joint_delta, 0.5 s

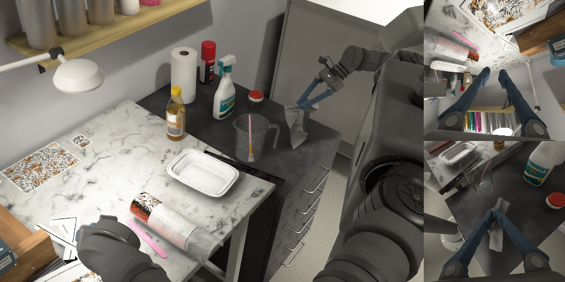R joints 116 130 -128 103 -82 70 -99, 284 -554 152, 55 48 -68, 65 -76 0, 1. L joints 103 74 -114 105 -79 42 -61, 581 319 287, 47 -53 -71, 86 45 24, 22. Camera 201 778 1047, 23 -72 -65, -93 -35 6

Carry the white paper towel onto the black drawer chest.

R588373384336551583328499
